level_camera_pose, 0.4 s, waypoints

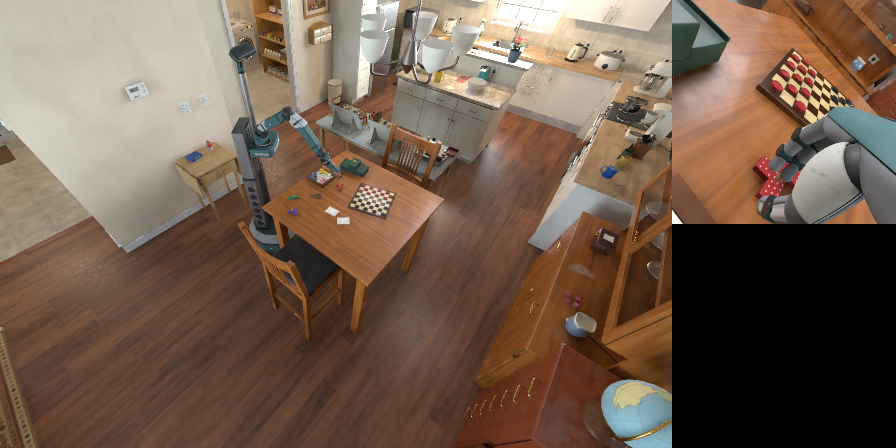R 16 1466 1768, 3 100 1, 89 -2 -46, 25, tips 15 27 124, 24 66 125, 7 67 125. Base. Camera 1535, 1 76 66, 100 -1 0
R504867692503600501589498454025t500500500i500500500m500500500 B500500500

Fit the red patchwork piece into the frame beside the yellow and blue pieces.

R512871682501600500589499454025i500499500
